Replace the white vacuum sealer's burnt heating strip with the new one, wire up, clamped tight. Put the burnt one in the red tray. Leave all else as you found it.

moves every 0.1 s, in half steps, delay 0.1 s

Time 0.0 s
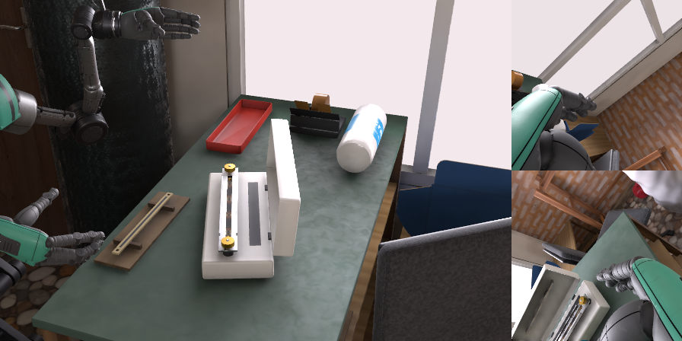C530 R422644459557510581571543444096t515488623i521606624m504606625r487607622l472604602e321690414 L456599582581508442442500419096t515512623i521394624m504394625r487393622l472396602e386676617

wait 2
Li501500500r500511501l500502501
Li502500500m501500500r500542494l502524507
Li502500500m502500500r502563467l506554496
Lr503549448l507560468
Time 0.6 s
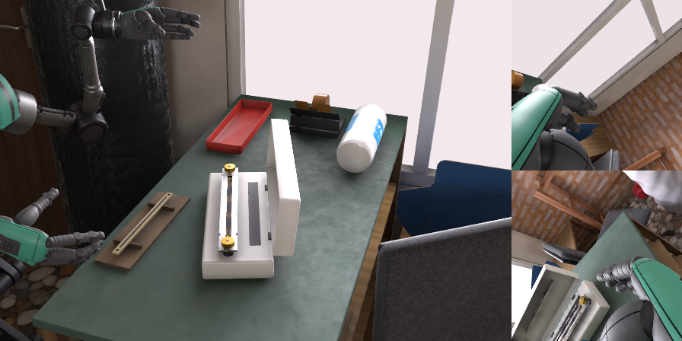C530 R422644459557510581571543444096t515488623i521606624m504606625r487607622l472604602e321690414 L456599582581508442442500419096t515512623i523395624m505394625r487425619l473412608e386676617

Ll505537455
Ll501510466
hold
Lr500500498l500498495
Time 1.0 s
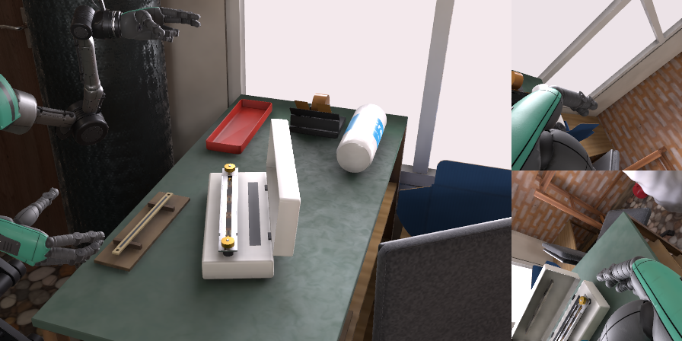C530 R422644459557510581571543444096t515488623i521606624m504606625r487607622l472604602e321690414 L456599583581508442442500419096t515512623i523394624m506394625r490460570l478462563e386676617

Lr500499496l501499497
Ri501500500r500489501l500498501
Ri502500500m501500500r500458494l502476507 Lr500500498l500500499
Ri502500500m502500500r502437467l506446496 Lr500500499
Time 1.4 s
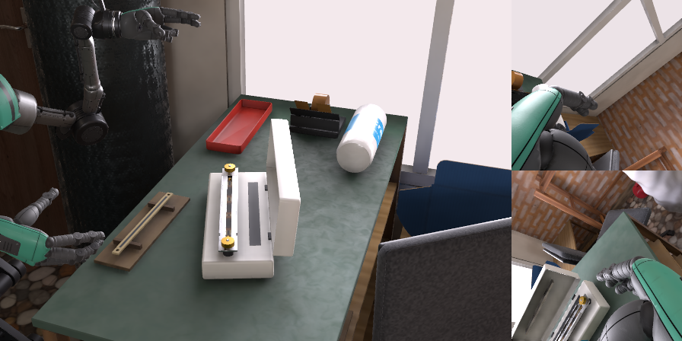C530 R422644459557510581571543444096t515488623i522605624m504606625r487598623l472602604e321690414 L456599583581508442442500419096t515512623i523394624m506394625r490460567l479461560e386676617

Rm502500500r503451448l507440468
Rl505463455
Rl501490466
hold
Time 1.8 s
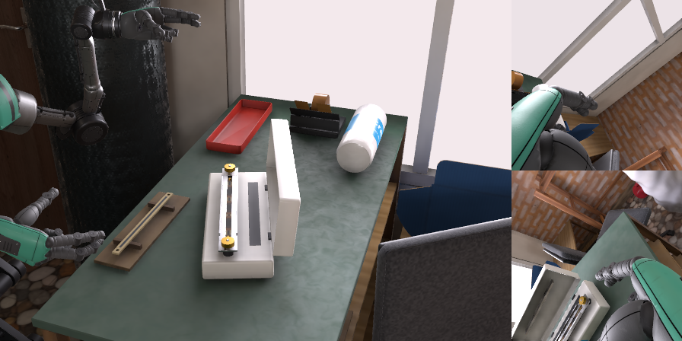C530 R422644459557510581571543444096t515488623i523606624m506606625r490539572l479537569e321690414 L456599583581508442442500419096t515512623i523394624m506394625r490460566l479461560e386676617

Rr500500498l500502495
R498490501r500501496l501501497e488474481 L498492501e511502478
R496474502r500501496e470432458 L494474502e523500445
R496458500499500498500r500500498l500500499e460398449 L494458500499500498500e528488420
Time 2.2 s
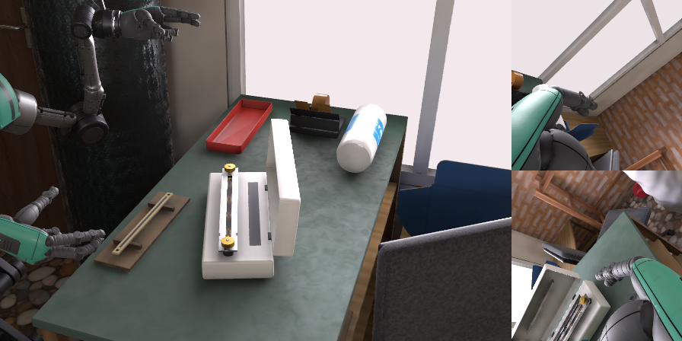C530 R422642460557510581571543444096t515488623i523606624m506606625r490540567l479539560e318684411 L456597583581507442442500419096t515512623i523394624m506394625r490460566l479461560e388676612

R497456497r500500499e459392458 L496456500e522480411
R499468498e467408468 L501468497e517482411
R504488498501500502500e478434477 L506486498501500502500e519492414
Re488466486 L507502497e514502440
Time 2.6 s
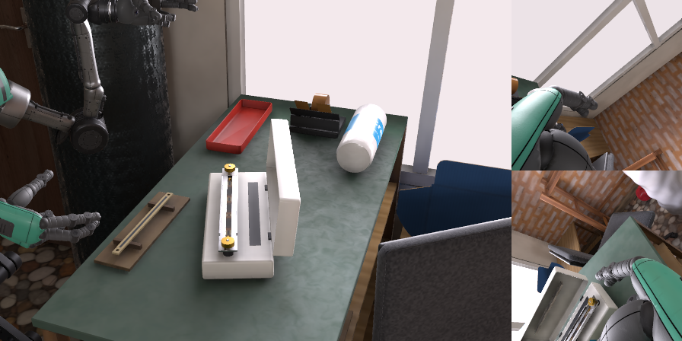C530 R422635460557510581572542444096t515488623i523606624m506606625r490540566l479539560e313669405 L455590583581507442442500419096t515512623i523394624m506394625r490460566l479461560e392673598

Le508502473
hold
hold
hold
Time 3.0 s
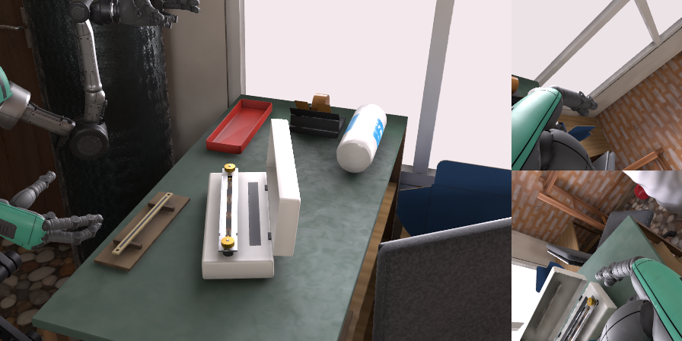C530 R422636459557510581571543445096t515488623i523606624m506606625r490540566l479539560e311664403 L456591582581508442442500419096t515512623i523394624m506394625r490460566l479461560e393673590

R499498503502500499500
R499496509509498501500e500500500
R499490520520494502500e504498498
R498482531535490505500e506498500
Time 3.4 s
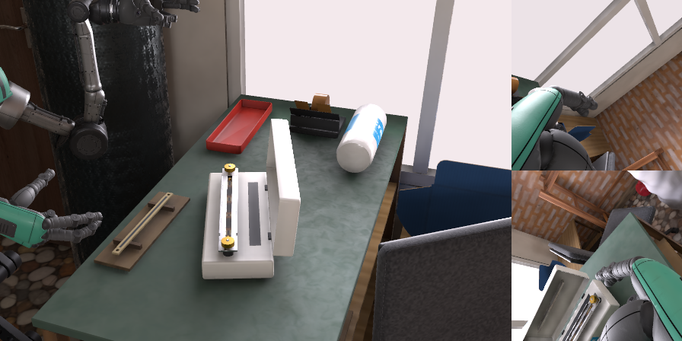C530 R422635461556507582572545447096t515488623i523606624m506606625r490540566l479539560e311665403 L456591582581508442442500419096t515512623i523394624m506394625r490460566l479461560e393673591

R497474540549488508500e509500501
R495464545563486511500e509498501
R495456545578484516500e511498500
R496450543589480522500e512500502
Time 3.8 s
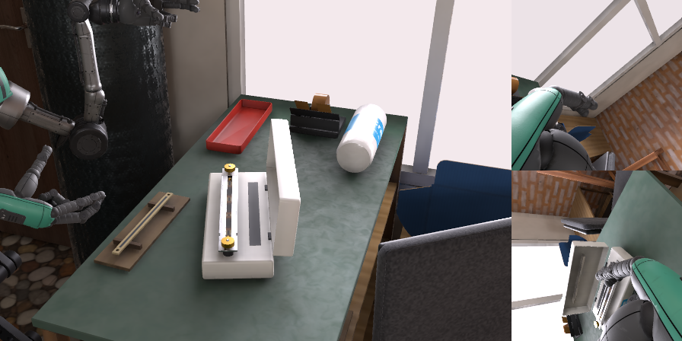C530 R421628469549478584572565475096t515488623i523606624m506606625r490540566l479539560e313664403 L456591582581508442442500419096t515512623i523394624m506394625r490460566l479461560e393673591

R499444535600480528500e514500503
R503440523609480535500e516498502
R509442507617478543500e518498501
R521450489624478551500e518498501
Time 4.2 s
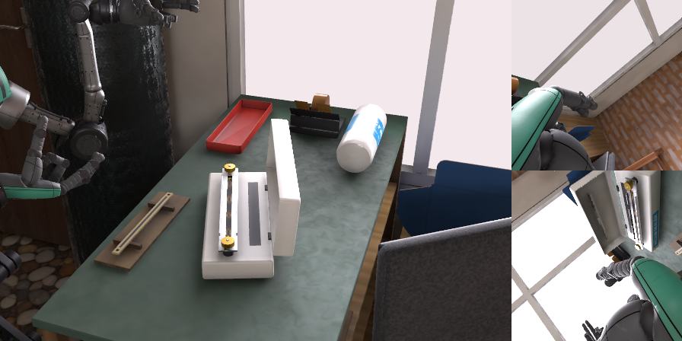C530 R421615475549435558555575538096t515488623i523606624m506606625r490540566l479539560e316664403 L456591582581507442442500419096t515512623i523394624m506394625r490460566l479461560e393673591

R534464473627478558500e520498502
R545484462629480562500
R555506454631482565500
R559530450632486569500
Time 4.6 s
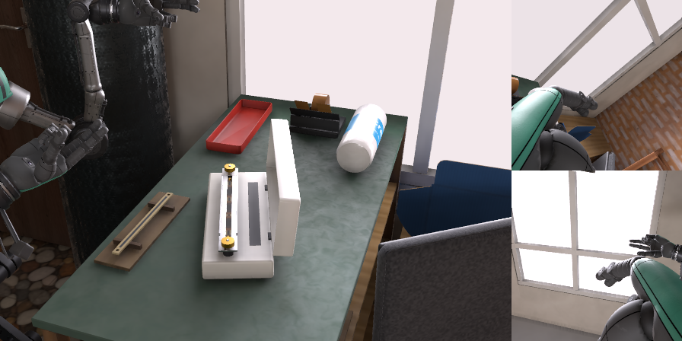C530 R430609466574433501522526594096t515488623i523606624m506606625r490540566l479539560e320663403 L456591582581508442442500419096t515512623i523394624m506394625r490460566l479461560e393673591

R560554452628490571500
R558576457624494570500
R550594464617500569500e518500506
R541608473610506567500e516494502
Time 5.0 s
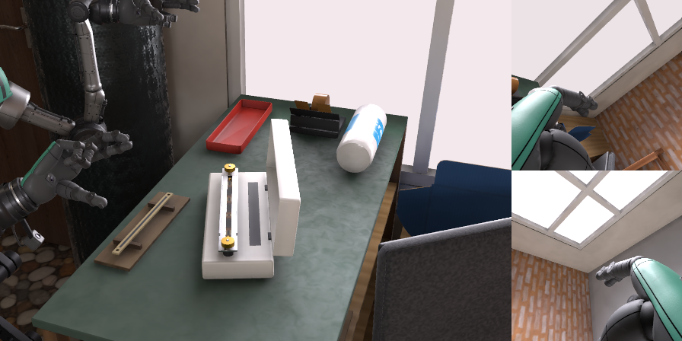C530 R443623456595493470522450583096t515488623i523606624m506606625r490540566l479539560e324662404 L456591582581507442442500419096t515512623i523394624m506394625r490460566l479461560e394673591

R527612482599510563500e515490500
R515612489587514559500e513494501 L500500500
R504602494577516555500e513492501
R497592499565518549500e512492502
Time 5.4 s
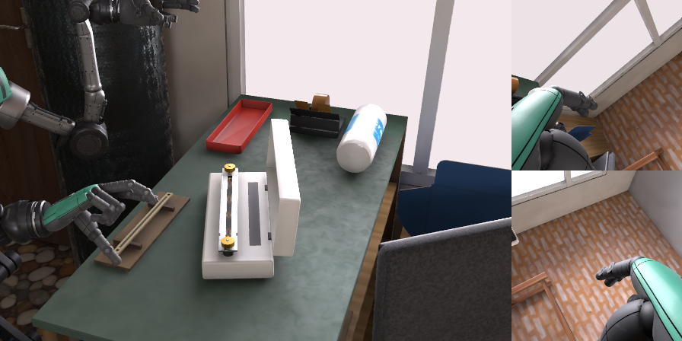C530 R448648452583552479556425535096t515488623i523606624m506606625r490540566l479539560e327661404 L456591582581507442442500419096t515512623i523394624m506394625r490460566l479461560e393673591

R492580501552518542500e512494502
R489564505540516533500e509494501
R489548505528512527500e506496500
R493528503518508517500e504496500
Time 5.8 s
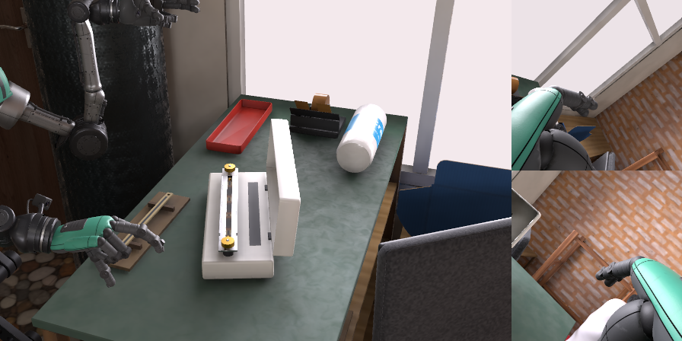C530 R446665453563577494577437501096t515488623i523606624m506606625r490540566l479539560e329660405 L456591582581508442442500419096t515512623i523394624m506394625r490460566l479461560e393673591

R494514502508504510500
hold
R499498498500500500500
hold
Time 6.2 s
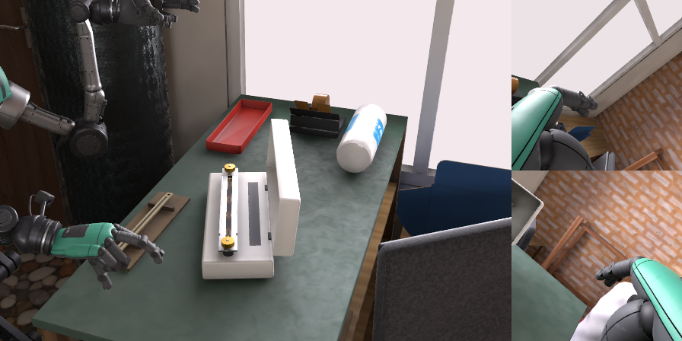C530 R445668454558581497581442496096t515488623i523606624m506606625r490540566l479539560e330659405 L456591582581507442442500419096t515512623i523394624m506394625r490460566l479461560e393673591

hold
L498518490511504500500t500495501i500509501m500506500
L499538481521508498500t500489501i500514501m500511500
L499552472529512497500t500489501i500513500m500512500
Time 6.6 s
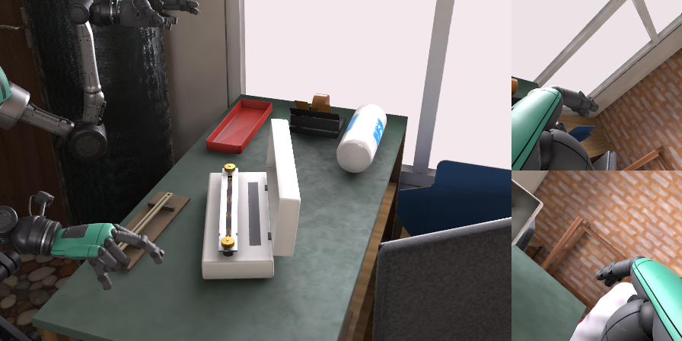C530 R445668453558581497581442496096t515488623i523606624m506606625r490540566l479539560e330659405 L456593581580510441440504420095t515509624i523401625m506398625r490460566l479461560e392674591

L500556468533514497500t500487500i501511500m500512500
L499558466535516496500t500488500i501512500m500512500
L500558468533516497500t500488500i500513500m500512500
L500558470533516497500t500488500i500506500m500512500
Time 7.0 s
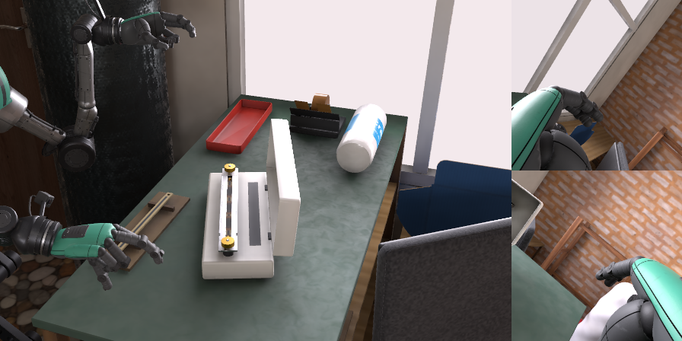C530 R445668453558581497581442496096t515488623i523606624m506606625r490540566l479539560e330660405 L456605574574523437433523429062t515493624i524418625m506414625r490460566l479461560e383683593

L500556470535516496500t500491500i500505500m500505500
L498554468535516496500t500497500m500505500
L498554468533516497500t500498500
L500554468533514497500t501489498i499506499m500507498r500500499l500500499
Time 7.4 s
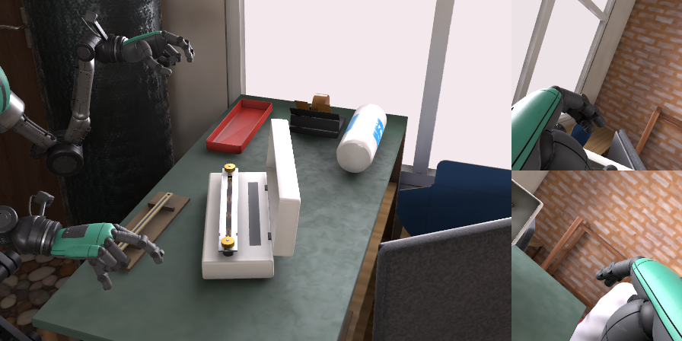C530 R445668453558581497581442496096t515488623i523606624m506606625r490540566l479539560e330659405 L456617568568537437427540445045t515484624i524424625m506423625r490460566l479461560e374688597

L500554470535514496500t500499500i500501500m501501500r499500500l501500500
L500552470535516496500t500501500i500499500r499500500
L500552468533516497500m500498501r500500501
L500554468533516497500
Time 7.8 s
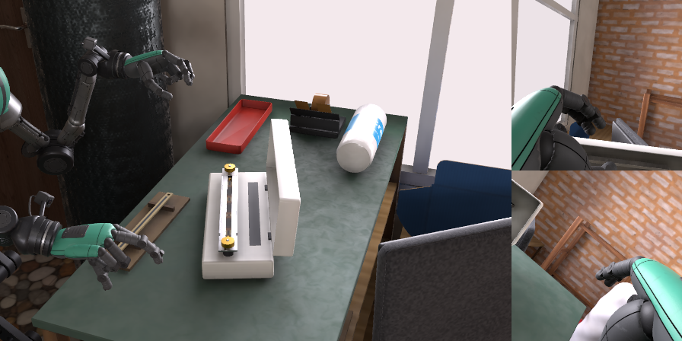C530 R445668453558581497581442496096t515488623i523606624m506606625r490540566l479539560e330659405 L456629562563551441423553464040t515481624i524426625m507425625r490460566l479461560e366690602

L498554468533516497500e475494534
L498554468535514496500e479490534
L500554468535514496500r500500499
L499554466533516497500
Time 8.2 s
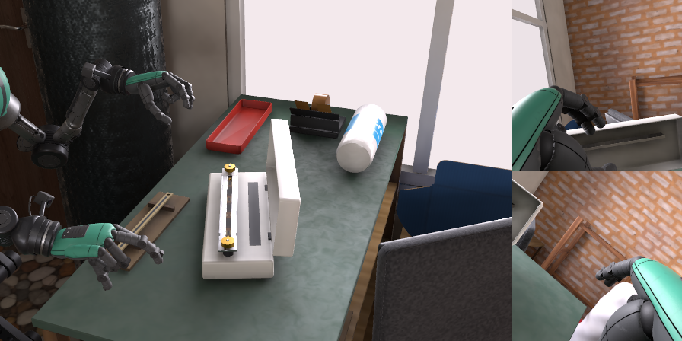C530 R445668453558581497581442496096t515488623i523606624m506606625r490540566l479539560e330660405 L455642554558564450422562490041t515481624i524425625m506425625r490460567l479461560e360689610

L499556466533516497500
L498556464533516497500
L498558464535514496500
L498558464535514496500
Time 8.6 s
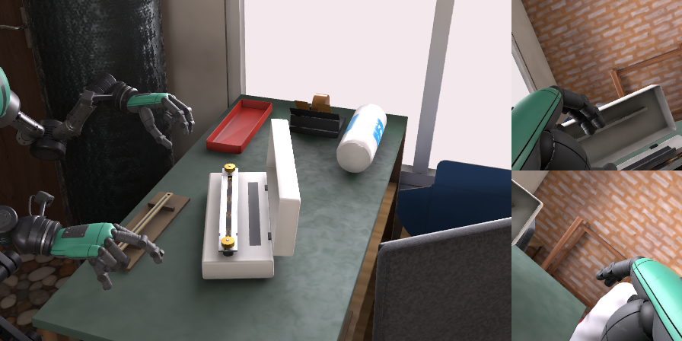C530 R445668453558581497581442496096t515488623i523606624m506606625r490540566l479539560e330660405 L455655548554574461424563513041t515481624i524425625m506425625r490460566l479461560e359686615

L498560464533516497500
L500554468529514497500
L499544472525512498500
L499526483
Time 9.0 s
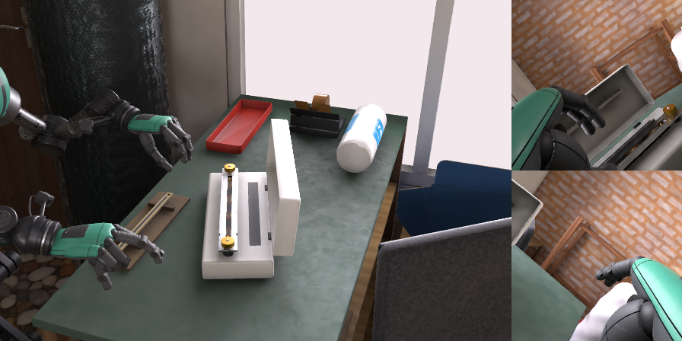C530 R445668453558581497581442496096t515488623i523606624m506606625r490540566l479539560e330660405 L455665542553580471427560532041t515481624i524425625m506425625r490460566l479461560e360684617

hold
L498500501500500500500
hold
hold
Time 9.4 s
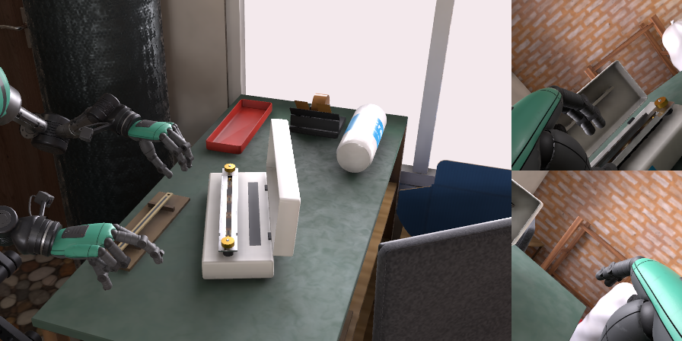C530 R445668453558581497581442496096t515488623i523606624m506606625r490540566l479539560e330660405 L455667541553581474427559536041t515481624i524425625m506425625r490460566l479461560e361684617

hold
Le498508490
Le492526471
L500500500e489538453
Le487542443
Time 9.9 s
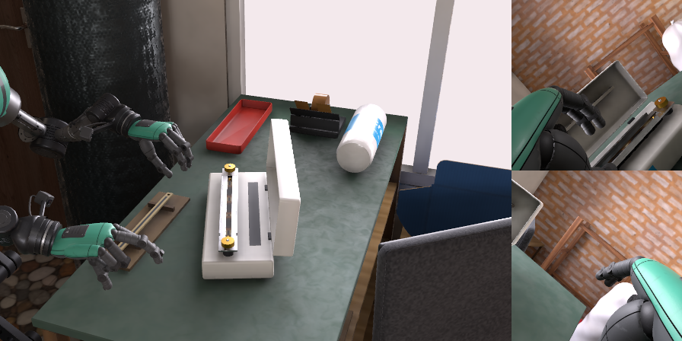C530 R445668453558581497581442496096t515488623i523606624m506606625r490540566l479539560e330660405 L455667541552581474427559536041t515481624i524425625m506425625r490460566l479461560e360688612

Le487538443
Le491526458
hold
hold
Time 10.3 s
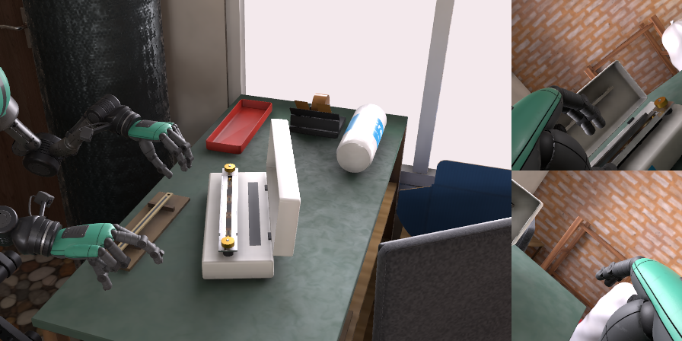C530 R445668453558581497581442496096t515488623i523606624m506606625r490540566l479539560e330660405 L455667541552581474427559536041t515481624i524425625m506425625r490460566l479461560e358693604

hold
B502505503
B508516512
R502500504 B515531523
B521543532
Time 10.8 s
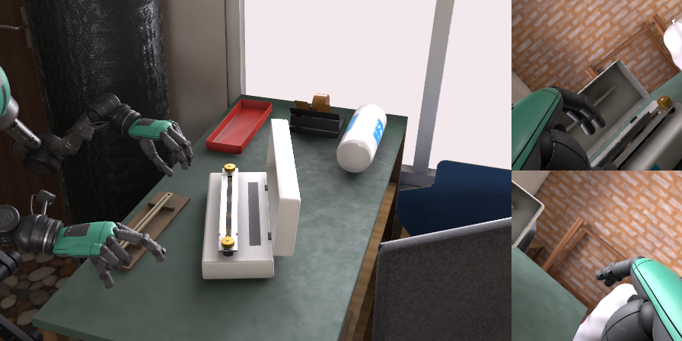C530 R446667456559581498581441496096t515488623i523606624m506606625r490540566l479539560e333660407 L456667543553581475427559535041t515481624i524425625m506425625r490460566l479461560e359693606

B524549536
B523548535
B518539529
B512525519
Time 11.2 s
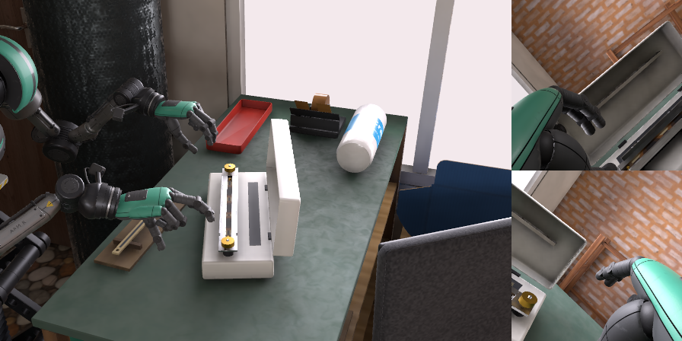C530 R468668487558581503581442505096t515488623i523606624m506606625r490540566l479539560e358660426 L468668575555581480424558528041t515481624i524425625m506425625r490460566l479461560e365693626

hold
hold
hold
hold
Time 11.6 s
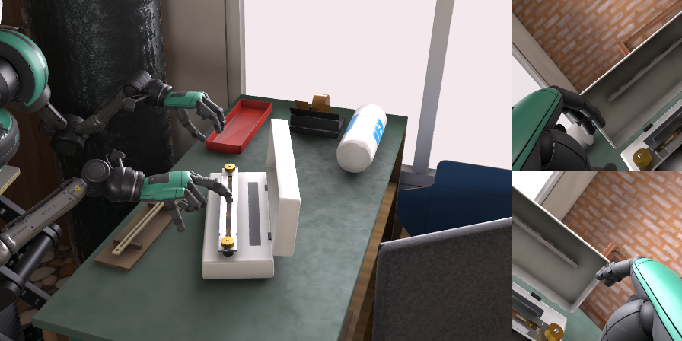C530 R473668497558581505581442507096t515488623i523606624m506606625r490540566l479539560e366660433 L471668585556581481423559525041t515481624i524425625m506425625r490460566l479461560e366693633

hold
hold
hold
hold
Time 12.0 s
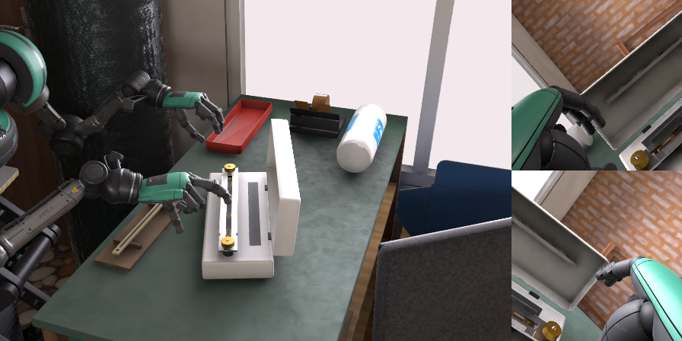C530 R473668497558581505581442507096t515488623i523606624m506606625r490540566l479539560e366660432 L471668585556581481423559525041t515481624i524425625m506425625r490460566l479461560e366693633

hold
hold
R512504504497498514500t500501500i500497501m500499500 L511504495505502513500
R522506506496496528500t500506501i500490501m500493500 L524508490511506526500
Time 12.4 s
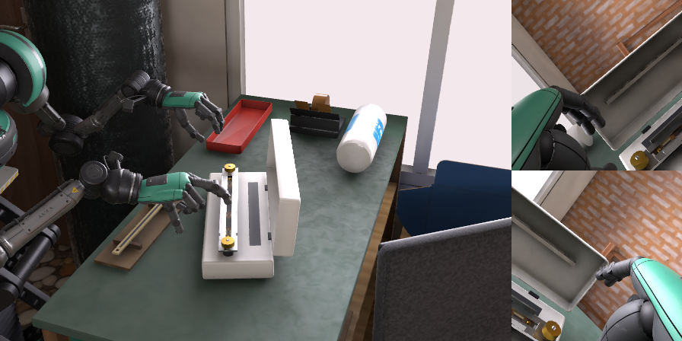C530 R473668497558581505581441507096t515488623i523606624m506606625r490540566l479539560e366660432 L470667584556581482423559525041t515481624i524425625m506425625r490460566l479461560e366693633

R529506508495496535500t500512501i500486501m500488500 L531508487513508531500
R529510508495496535500t500514501i501488500m500488500 L530510488514508533500
R527508508495494535500t500511500i501489500m500488500 L527508487514508533500
R525506509497494534500t500510500i500489500m500488500 L528508489514506533500
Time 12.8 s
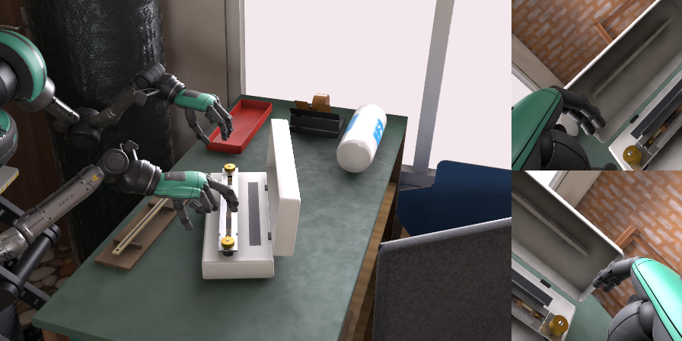C530 R477670498539592504591460511079t515499624i523591626m506595625r490540566l479539560e375656437 L475670582537592487414540533041t515481624i524425625m506425625r490460566l479461560e380687634

R527506508497496534500t500512500i500489500m500488500 L530510488513506531500
R530510509495496535500t500513500i500496500m500488500 L529510486511508532500
R530510509495494535500t500504500i500495500m500495500 L529510486511508532500
R525508509496496532500t500503500m500496500 L525510488512506530500
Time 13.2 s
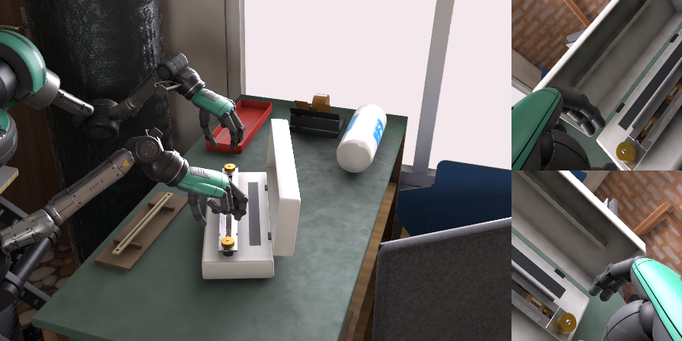C530 R482672499515599502598484515051t515514624i524579626m506580625r490540566l479539560e386651445 L480672580514599494410515540041t515481624i524425625m506425625r490460566l479461560e395679629

R515504505498498520500t500499500i500499500m500499500 L516506491508504519500
Rt501514498i499494499m500492498r500500498l500500499 L505500496503502507500
Rt500501500i500499500m500499500r499500500l501500500
Rt500508499i500495499m500496499r500500499l500500499
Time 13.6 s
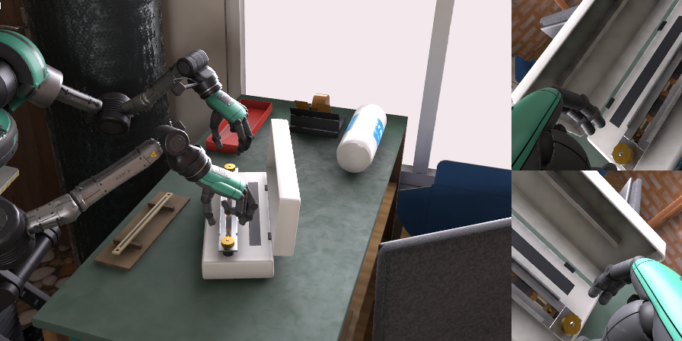C530 R485674501499600500598500517037t516522624i523574625m506573624r490540565l479539559e392648452 L483674579499600500410499544041t515481624i524425625m506425625r490460566l479461560e402673625

Rt499496501i500502500m500503501r500500501l500500501
Ri500502500
R500508500t500498501i500500501m500500501 L501508502t500499500m500501500
R500524500t500501500 L499524503t500493499i500503500m500504499r500500499l500500499
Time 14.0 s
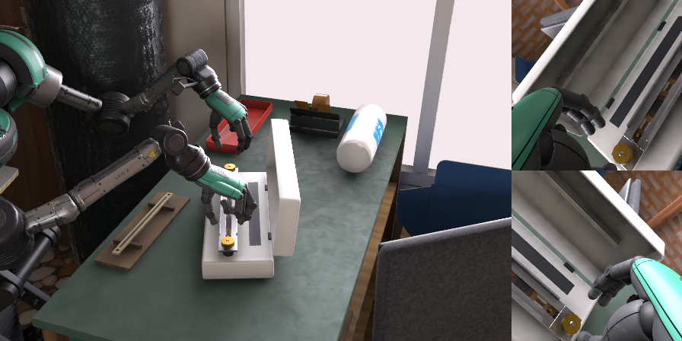C530 R485674501500600500598500517040t515520624i523574625m506575625r490540566l478539560e392648452 L483674579500600500410500543041t515481624i524425625m506425625r490460566l479461560e402673625

R500538500i500498500 L498538501t500499500i500501500m500501500r499500500l499500500
R499548498l500500499e494514496 L500546500t500493499i500504499m500504499r500500499l500500499
R501546497 L501544502t500502500i500499500m500499500r500500501l500500501
R501536497 L499536503t500496500i500502500m500502500r500500499l501500499
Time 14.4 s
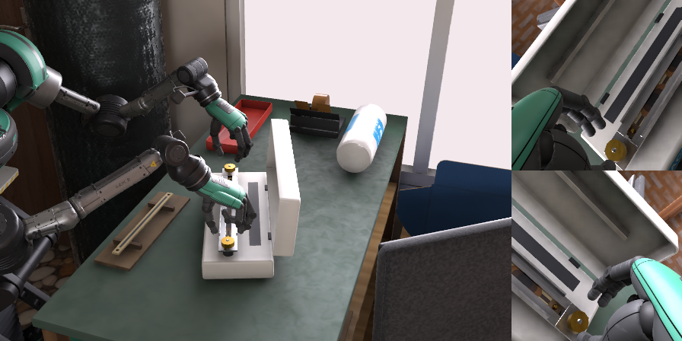C530 R485681500500600500598500517037t515521625i523572625m506573626r490540566l478539560e391650451 L483680579500600500410500543035t515477624i524427625m506428625r490460566l478461559e400676626

R500526500t500505500i500495500m500494500 L498526501t500501501i500500501r500500501l501500500
R498520501 L498518501t500498501i500504501m500504501
R500512500500498500500t500505500i500495500m500494500 L500512500t500497500i500504500m500504500l500500501
Rt500505500i500495500m500494500 L500506500500498500500t500496500i500506500m500505500
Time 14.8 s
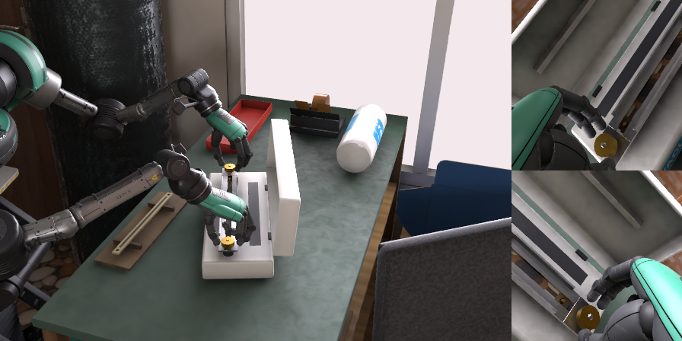C530 R485687500500600500598500517030t515524625i523569625m506568626r490540566l478539559e390653451 L483687579500600500410500543032t515476624i524429626m506430625r490460566l479461559e397678626

R500500500500496500500t500505500i500495500m500494500 L499502498500496500500t500496500i500506500m500505500
R500500500500494500500t500500499i500495500m500494500 L500500500500494500500t500497500i500505500m500505500
R499500498500494500500m500497500 L500500500500494500500t500499500i500501499m500505500
R500500500500496500500t500509498i500497499m500497498r500500499 L498500501500494500500t500497499i499504499m500501499r500500499
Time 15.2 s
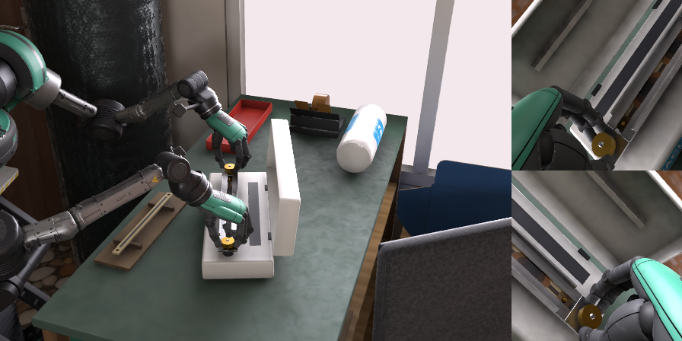C530 R485688500500600500598500520022t515526625i524564626m506562626r490540566l478539559e390653451 L483687579500600500409500541022t515472624i524434626m506436625r490460566l479461560e397679626

R500500500500480500500t501516497i499495498m500495497r500500497l501500497 L498500501500478500500t501490497i499507498m500503498r500500497l500500498
R499498498500450500500t502520495i499492497m500493496 L497498499502450499500t501488497i499508498m500504498l501500497
R499498498500426500500r500500497 L499498498502428499500i499508498r500500497
R502498499502418499500i499490497m500492497r500500497l501501498 L501498497500420500500t502489498i499509498r500500497l501499497
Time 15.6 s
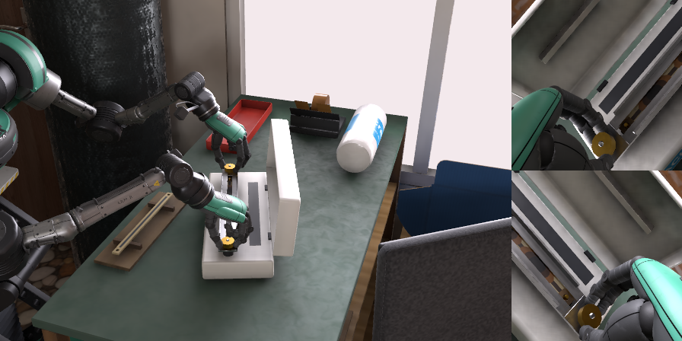C530 R485688500500600500593500536019t515529624i524564625m506561625r490540564l479539557e390653451 L483688579500600500403500525019t514470624i524435626m506437625r490460564l479461558e397680625

R502498499502418499500t501517495r500500497l501501498 L501498497500418500500t504487497i498509498m500505498r500500497
R501498502502418499500i498490497r500500497l500500498 L501498497501416502500t504485496m500505498r500500497l500500498
R501498502501434497500t500517495r500500497l500500498 L502498499502434499500t505483495i498509497r500500497l500500498
R500498500499464498500 L502498499502466499500l500500498
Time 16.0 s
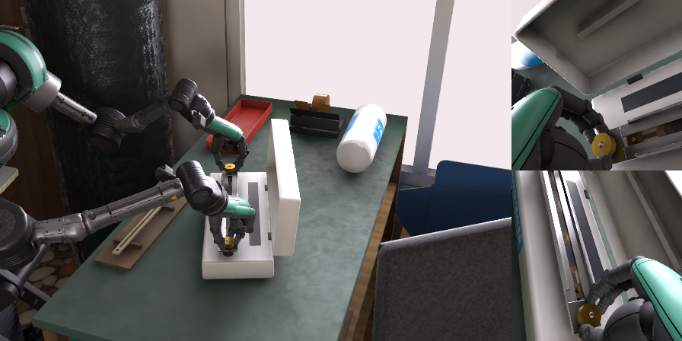C530 R485688500499600500553500585019t516529624i524564625m506561625r490540560l479540554e396650460 L483687579500600499408499462018t513471624i524436626m506438624r490460560l479460555e400681613

Rr500501498l500501498 Lt506483495r500499497l500499498
R500498500
hold
Rr500501499l500501499 Lt506483495r500499499l500499499
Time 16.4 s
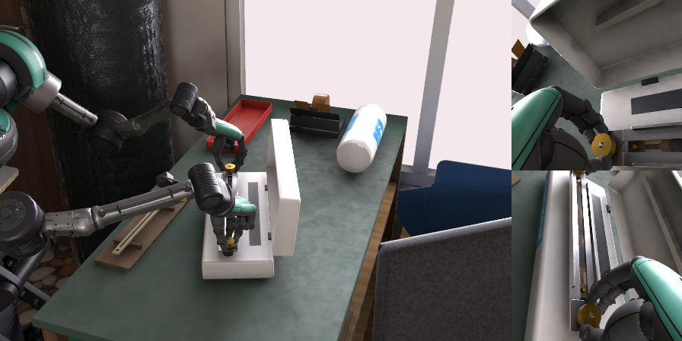C530 R485688500500600500545500589019t516529624i524564625m506561625r490541558l479541552e397649461 L483687579500600500411500454018t513471624i524437625m506439624r490459557l478459552e400681612

hold
R501496497
Rr499501499 Lr499498499l500500499
hold
hold
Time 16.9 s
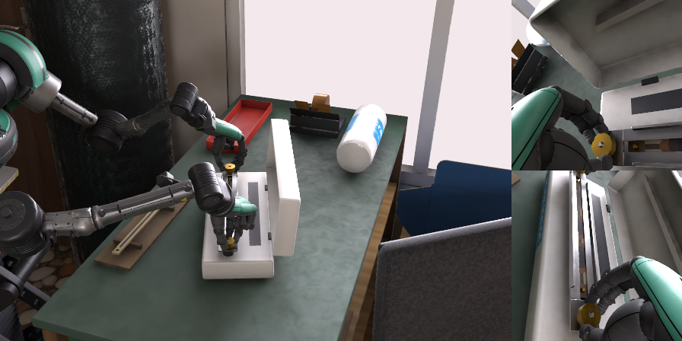C530 R485688500500600500545500589019t516529624i524564626m507561625r490542556l478542551e397649461 L483687579500600500411500454018t514471624i524437625m506439624r490458556l478458551e400681612

R500498500500498500500t500509498i499495499m500496499 L502498499500498500500t503491498i499504499m500502499
R498498501500496500500t500499500i500499500m500499500r501500500 L499498498500496500500t501500500i500501500m500501500r500501500l500500501
R498498501500496500500i500501500m500501500 L501498497500494500500t500501500i500499500m500499500
R498498501500496500500t500499500i500501500m500502500 Lt500502500i500498500m500498500
R498498501500494500500t500499500i500502500 L499498498500496500500t500502500i500498500m500498500
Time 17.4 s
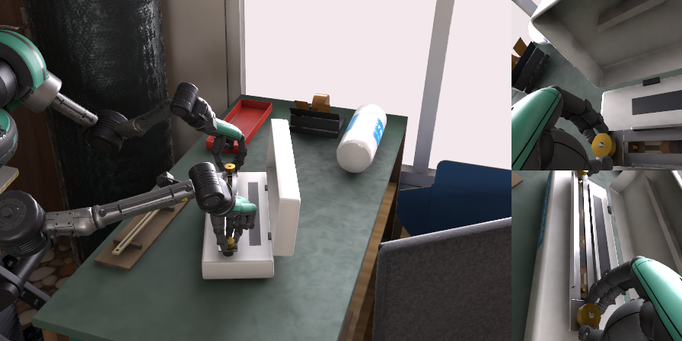C530 R485688500500600500543500590022t516527625i524565626m507562626r491542556l478542551e397649461 L483687579500600500412500452021t513473624i524436626m506438625r490458556l478458551e401680612

R500498500500502500500t500498500i500503500m500503500 L498498501500502500500t501502500i500497500m500497500
R500498500500540500500t500493500i500506500m500510499r499500503l500498502 L501498502500538500500t501505500i500494500m500492500r500500503l501501502
R499500498500580500500t500494500m500509499r499499504l501497503 L501498502500580500500t501504500m500492500r500501504
R496500500500602500500t499497500m500505500r500497504l501498505 L499498503500602500500t501502500m500495501r501503505l501502505
